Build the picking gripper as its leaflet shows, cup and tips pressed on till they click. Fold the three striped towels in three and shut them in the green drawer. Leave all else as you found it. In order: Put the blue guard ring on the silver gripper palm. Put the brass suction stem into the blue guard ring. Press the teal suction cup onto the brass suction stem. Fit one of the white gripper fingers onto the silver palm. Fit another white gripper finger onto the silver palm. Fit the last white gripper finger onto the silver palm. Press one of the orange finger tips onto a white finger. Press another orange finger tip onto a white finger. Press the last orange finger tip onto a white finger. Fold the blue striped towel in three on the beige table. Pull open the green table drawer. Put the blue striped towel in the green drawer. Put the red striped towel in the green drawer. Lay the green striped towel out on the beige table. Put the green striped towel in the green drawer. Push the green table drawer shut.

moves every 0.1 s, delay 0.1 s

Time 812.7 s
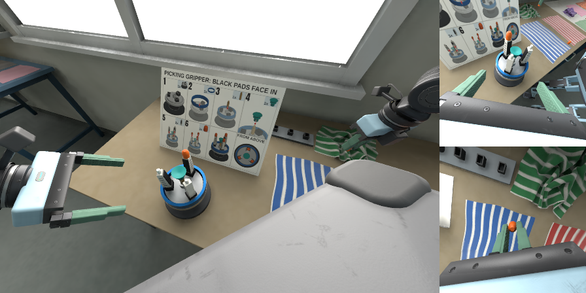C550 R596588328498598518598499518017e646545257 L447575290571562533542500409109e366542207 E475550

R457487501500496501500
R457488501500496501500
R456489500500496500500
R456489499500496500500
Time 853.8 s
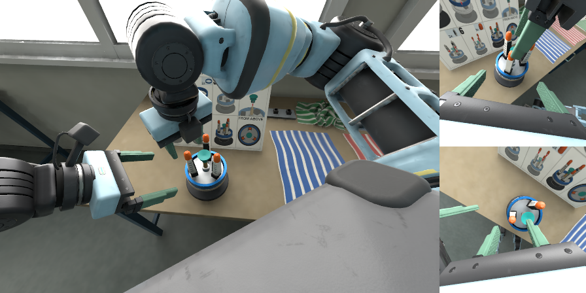C550 R480567309492599515576496565056e554525331 L466575298560562551564500424109e371536225 E475550

R500488499e498493498
R500494500
hold
R500500500
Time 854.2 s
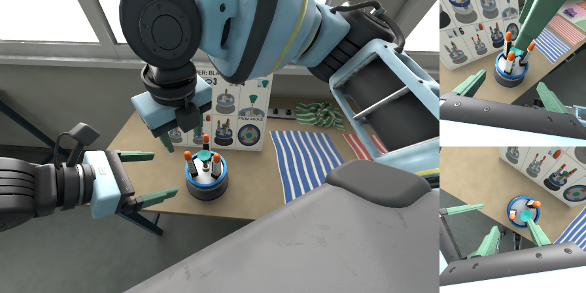C549 R480562309492599515576497565060e554522331 L466576298560561551564500424109e371537225 E475550

hold
L500499500
R500496500e499501500 L500495500e500506499
R500488500501500500500e497500500 L500488500e500509498
R500481500e497494499 L500481500501500500500e501504497
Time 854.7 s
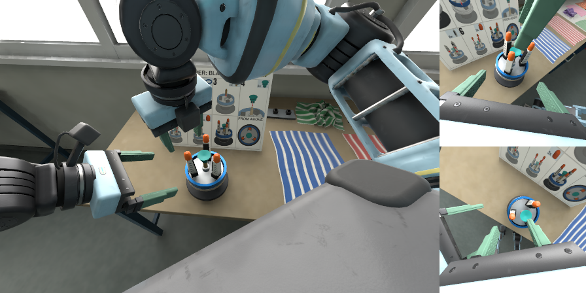C550 R480562309492599515576496565060e554523331 L466576298560562551564500423109e371539225 E475550

R500476499e498489497 L500476500e502498497
R500472499501500500500e498485496 L500472500501500501500e504494497
R500474500e500483495 L500474500e504490497
R501478500e502483495 L501478500e504488496
